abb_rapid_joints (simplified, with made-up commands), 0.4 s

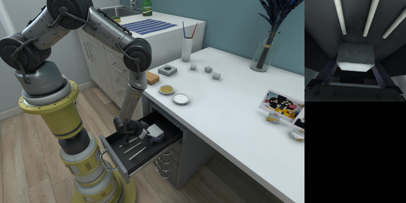R joints 38 59 62 83 -27 -60 -16, 324 -132 20, 64 0 -76, 0 100 0, 76. Camera 12 -546 653, 47 62 -62, 79 -62 -3
MoveAbsJ [37.7,58.9,61.7,82.6,-26.9,-59.9,-16.1], v10, fine, tool0;
g_MoveTo 76.0;

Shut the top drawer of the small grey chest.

MoveAbsJ [38.0,57.6,62.1,83.9,-27.0,-60.2,-16.4], v20, fine, tool0;
g_MoveTo 80.0;
